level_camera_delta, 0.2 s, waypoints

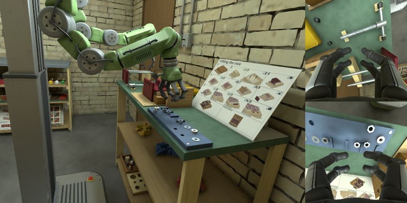R 106 220 774, 18 98 5, -53 6 85, 32, tips 18 -24 130, 18 24 131, -18 23 130, -18 -24 130. L -28 155 1372, 0 100 0, -100 0 -2, 24, tips 18 20 147, 18 -20 147, -18 -20 147, -18 20 146. Base. Camera 1153, 2 29 96, 100 -8 0

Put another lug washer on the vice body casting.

R526506452502529493499t500500500i500500499m500500500r500500500 L500500500500500500501i500500500m500500500r500500500 B500500500
